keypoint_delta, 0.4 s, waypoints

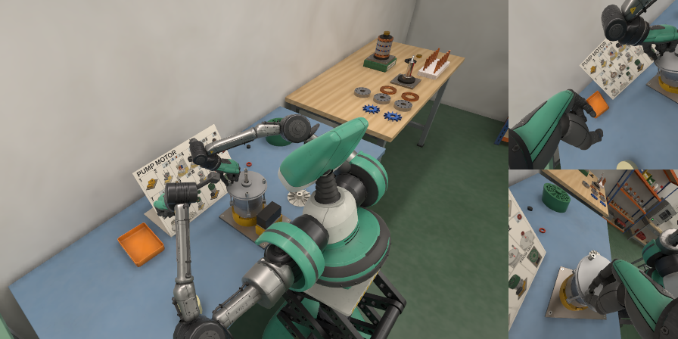R -120 849 888, 0 100 -1, 87 1 50, 0, tips 14 36 124, 16 57 125, 7 45 62, -10 43 56, -22 42 51. L -237 725 609, 1 100 0, 63 -1 -78, 14, tips 15 -27 124, 15 -68 126, 6 -44 74, -10 -40 66, -21 -40 59. Base. Camera 1056, -2 66 75, 100 3 0

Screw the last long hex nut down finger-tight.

R500498501503501504496501497t514542475i510462476m500500500r500500500l500500500 L500499500504501498498501505t500500500i500500500m500500499r500500500l500500500 B500500500
